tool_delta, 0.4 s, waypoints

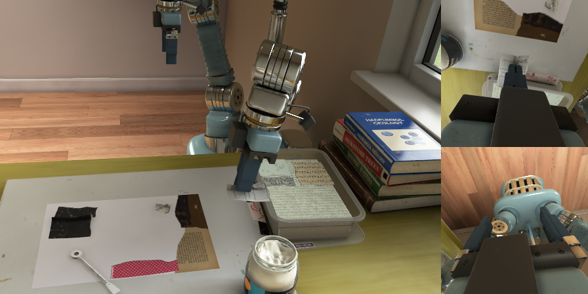R -114 414 1212, 0 100 0, -22 0 98, 94. L 79 452 647, -14 99 -3, -18 1 98, 2. Camera 1295, 4 51 86, 100 -8 0

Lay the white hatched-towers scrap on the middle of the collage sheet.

R500500500500500500500 L653510555511509498502
